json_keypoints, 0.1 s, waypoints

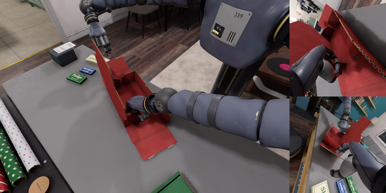R 514 -372 122, 1 25 -97, 4 97 25, 59, tips 15 10 124, 24 84 125, 6 84 125, -10 40 66, -22 39 60. L 542 28 31, 35 -2 -94, -6 100 -4, 0, tips 18 -38 106, 19 -52 108, 6 -45 63, -10 -42 56, -22 -42 51. Base. Camera 644 337 526, -28 -59 -75, -88 47 -5
{"right": {"points": [513.0, -401.5, 238.1, 512.4, -409.9, 112.1, 515.4, -333.7, 131.5], "thumb": [15.0, 10.0, 124.3], "index": [23.8, 83.7, 125.4], "middle": [6.2, 83.6, 125.1], "ring": [-10.0, 40.1, 66.1], "little": [-21.7, 39.0, 59.8]}, "left": {"points": [500.1, 30.4, 144.0, 541.0, 38.1, 31.0, 542.2, 18.2, 31.8], "thumb": [18.0, -38.0, 105.6], "index": [19.1, -52.0, 107.6], "middle": [6.3, -44.7, 62.7], "ring": [-10.3, -42.0, 56.4], "little": [-21.8, -41.5, 51.3]}, "base": [0.0, 0.0, 0.000]}

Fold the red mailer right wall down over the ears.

{"right": {"points": [513.5, -402.4, 200.9, 512.2, -411.9, 75.0, 515.1, -335.4, 93.9], "thumb": [14.9, 9.5, 123.8], "index": [23.3, 84.0, 125.3], "middle": [6.2, 83.7, 125.3], "ring": [-9.3, 40.2, 65.4], "little": [-21.2, 39.8, 59.1]}, "left": {"points": [503.9, 31.7, 138.8, 544.5, 40.3, 25.7, 546.0, 20.3, 26.5], "thumb": [19.6, -53.7, 96.2], "index": [22.8, -36.4, 97.1], "middle": [6.3, -44.6, 62.8], "ring": [-10.5, -42.2, 56.1], "little": [-21.1, -40.6, 51.9]}}
